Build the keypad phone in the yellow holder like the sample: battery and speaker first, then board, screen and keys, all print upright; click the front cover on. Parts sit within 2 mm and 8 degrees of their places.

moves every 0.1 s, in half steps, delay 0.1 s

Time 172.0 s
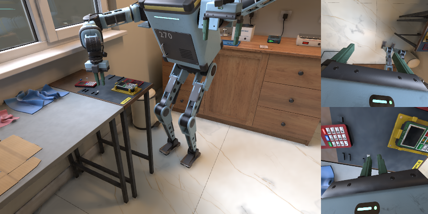C531 R413620511501600500599499490017e396554586 L551552447501600500425501566110e621502478

R488520501498512500500
R496512501500504500500
R498508499
hold
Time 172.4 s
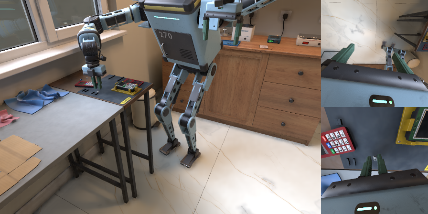C531 R409625511500600499597499478017e397557586 L551552447501600500425501566110e621502478

hold
hold
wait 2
R500508500
R500514500
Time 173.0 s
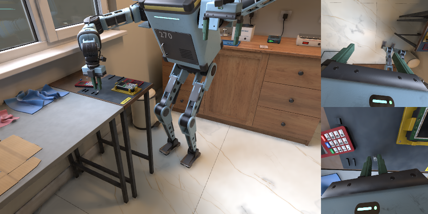C531 R409625511500600499598500478017e397557586 L551552447501600500425501566110e621502478

R502514500
R502510500
R500506500
hold
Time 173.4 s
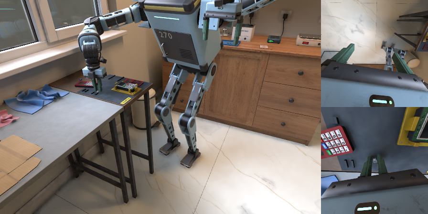C531 R409628511500600499598500478017e397558586 L551552447501600500425501566110e621502478

hold
R500500500500500500497
R500500500500500500496
hold
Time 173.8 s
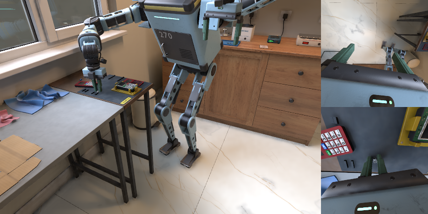C531 R409628510500600499598500478014e397558586 L551552447501600500425501566110e621502478

R500500500500500500497
hold
R500500500500500500497
hold
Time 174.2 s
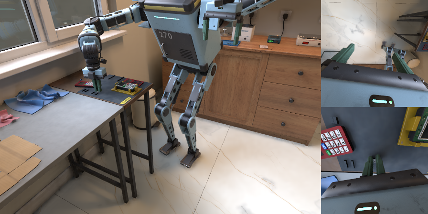C531 R409628510500600499598500478010e397558586 L551552447501600500425501566110e621502478

hold
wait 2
R502488500
R506472499
R524454498500504500500
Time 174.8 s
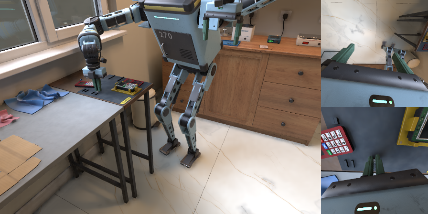C531 R410626510500600499598500478008e397558586 L551552447501600500425501566110e621502478

R547446499500508500500
R578452497500514500500
R604470497500518500500
R618486495500518500500e517498459
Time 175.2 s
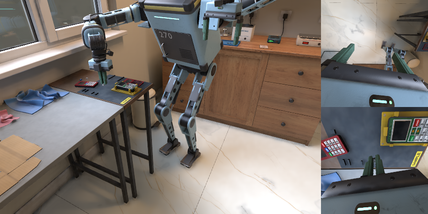C531 R422617510500600499596500471008e397554584 L551552447501600500425501566110e621502478

R619496497502520500500e522502449
R619500497502520500500
R613502497500518498500
R592504498500512498500
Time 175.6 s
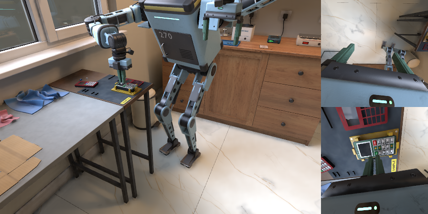C531 R448616510500600499591500458008e402555574 L551552447501600500425501566110e621502478

R568510500500508500500
R537516499500506500500
R515518500
R502514500
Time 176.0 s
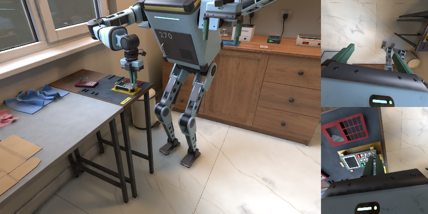C531 R460618509500600499588500452008e407558566 L551552447501600500425501566110e621502478

R500510500
hold
R500502500
hold
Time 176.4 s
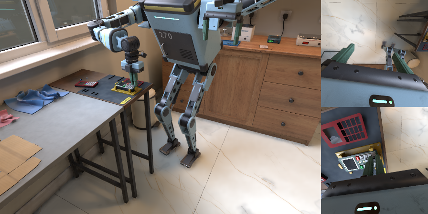C531 R460620509500600499588499452008e407559566 L551552447501600500425501566110e621502478

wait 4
R500502500500500502500
R498502500
R498502500502498501500
R498504500
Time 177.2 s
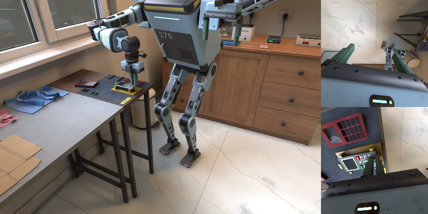C531 R460620509499600499588500452008e407559566 L551552447501600500425501566110e621502478

R500504500500500502500
hold
R502500500
hold
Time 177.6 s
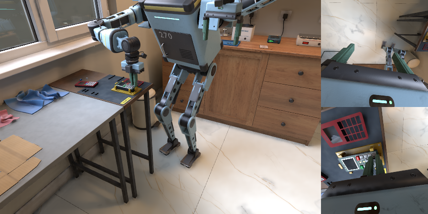C531 R460621509498600500588502452008e408559565 L551552447501600500425501566110e621502478

R500500500500500500505
hold
hold
hold
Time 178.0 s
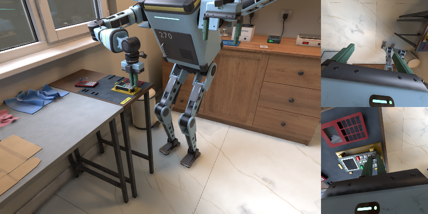C531 R460621509498600500588502453013e408559565 L551552447501600500425501566110e621502478

R503494503500500498500
R504490507
R504492509500500498500
R507496511500500498497
R506500509
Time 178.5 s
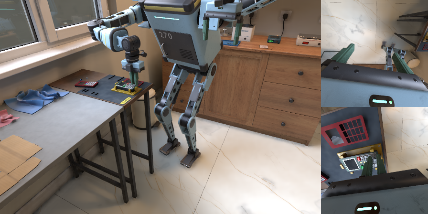C531 R461619511499600500588500453013e407559567 L551552447501600500425501566110e621502478

R503502505500500498497
R500506502
R500508500
R500506500
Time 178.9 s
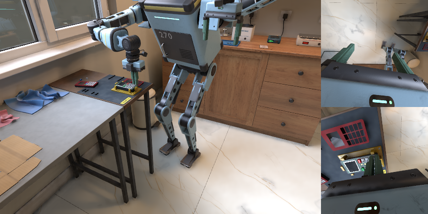C531 R461620512501600499588499452004e407560567 L551552447501600500425501566110e621502478

R500504500
hold
hold
hold
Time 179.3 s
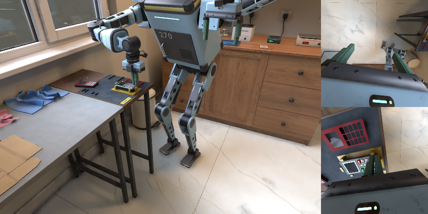C531 R461621512501600499588499453004e407560567 L551552447501600500425501566110e621502478

hold
R500500498
R497500497
R497500497
hold
R500500498
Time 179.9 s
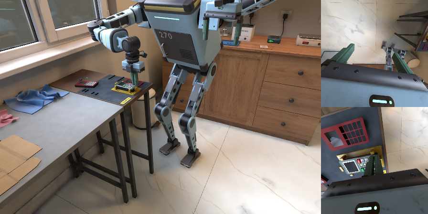C531 R461621511501600499588499453004e407560567 L551552447501600500425501566110e621502478

R500496500
R500492500500500500518
R501488498
R501486498
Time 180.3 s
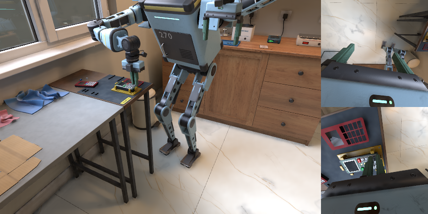C531 R461620511500600499588499453017e407560567 L551552447501600500425501566110e621502478

R501486498
R501490498
hold
hold
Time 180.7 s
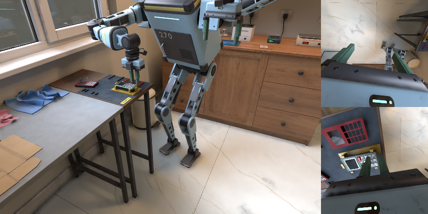C531 R461617511501600499588499453022e407559566 L551552447501600500425501566110e621502478

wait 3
R494486501500500500495
R485476506
R459478518500498500500
R432490533502494500500e463480557
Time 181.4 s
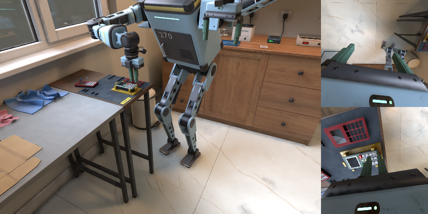C531 R460614511500600499588499452017e406557567 L551552447501600500425501566110e621502478

R406496544504490499500
R391498552504488501500
R388500555504488501500
R385500553506486499500
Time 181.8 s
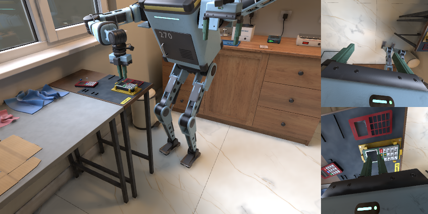C531 R441613520500600501591500458017e397554583 L551552447501600500425500566110e621502478

R385500553506484499500
R385502553506484499500
R388504555506486499500e489482571
R388508555506486499500
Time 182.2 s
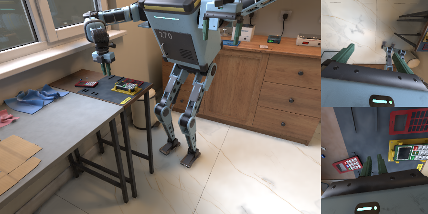C531 R414613533501600506595500470017e392550605 L551552447501600500425500566110e621502478

R389518552504484501500
R391528552504486501500
R391532552504486499500
R395532551504488499500
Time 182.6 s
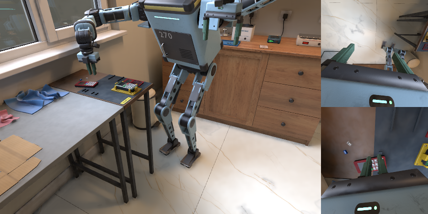C531 R393617543501600509598501479017e391550614 L551552447501600500425500566110e621502478

R412530543504490499500
R432524533
R458520521502496501500
R478516510
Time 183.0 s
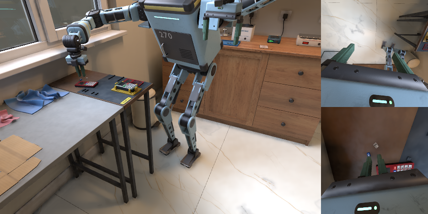C531 R374623552502599511599500486017e392552619 L551552447501600500425501566110e621502478

R492512502
R498510500
hold
hold
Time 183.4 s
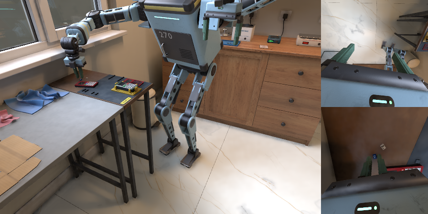C531 R371626553501599512599500487017e392553618 L551552447501600500425501566110e621502478

hold
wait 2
R500506502498500499500
R501510506
R501514506
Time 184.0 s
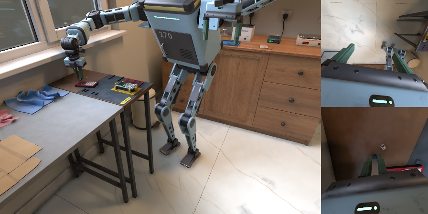C531 R371626553501599511599500487017e392553619 L551552447501600500425501566110e621502478

R500512502
hold
R500502500
hold
